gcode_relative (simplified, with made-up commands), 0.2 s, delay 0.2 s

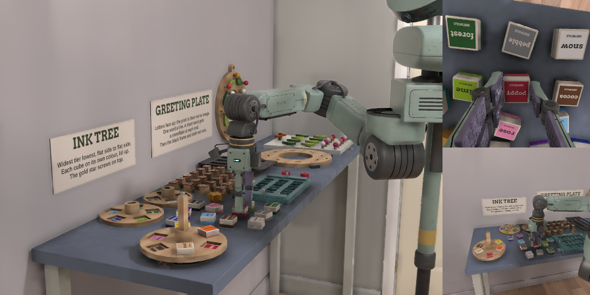R 589 -35 37, 0 0 -100, 16 99 0, 33. Camera 445 1316 450, 14 -97 -19, -99 -14 0

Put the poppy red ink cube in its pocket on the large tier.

G91 G1 X3.2 Y24.2 Z19.9 A0.0 B0.4 C-0.5 S17.6
